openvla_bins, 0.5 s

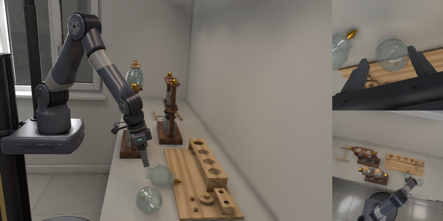R -81 185 972, 21 93 32, -17 -28 94, 70. Base. Camera 1399, 5 -96 -28

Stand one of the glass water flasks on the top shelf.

129 137 131 128 128 128 162 128 128 128
